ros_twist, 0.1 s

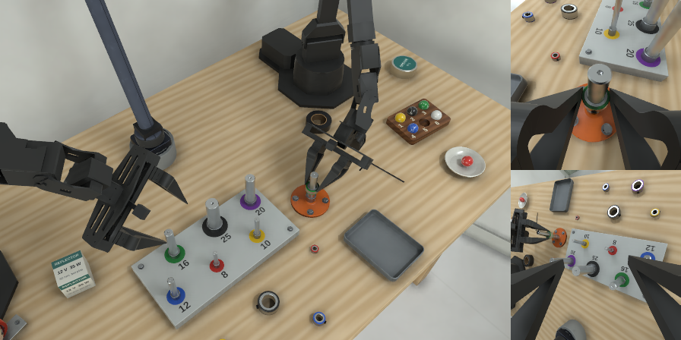R 300 -122 215, 29 52 -80, 30 -85 -44, 66. L 324 191 58, 13 -74 -66, -98 -19 2, 27. Camera 668 -260 807, -47 40 -79, 65 76 0

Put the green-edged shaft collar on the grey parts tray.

right_twist: {linear: {x: 0.000, y: 0.000, z: 0.000}, angular: {x: 0.00, y: 0.00, z: 0.00}}
right_gripper: {position: 0.066}
left_twist: {linear: {x: 0.000, y: 0.000, z: 0.141}, angular: {x: 0.00, y: 0.00, z: 0.00}}
left_gripper: {position: 0.023}
